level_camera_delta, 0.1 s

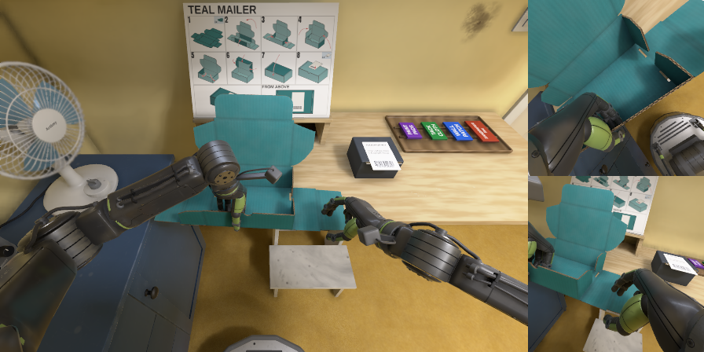R 158 506 292, -48 86 18, 4 -18 98, 45, tips 15 17 124, 24 77 125, 7 77 125, -10 40 66, -21 39 59. L -67 531 308, -2 89 -45, -6 -45 -89, 8, tips 15 -34 124, 21 -56 124, 4 -58 123, -13 -56 122, -28 -58 109. Base. Head 0 49. Camera 1410, 0 75 66, 100 0 0

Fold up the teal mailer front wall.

R510503499512505489499t500500500i500499500m500501500r500500499l499500500 L499508495497501500503t501500500i500499500m500495502r500500500l500500500 B500500500
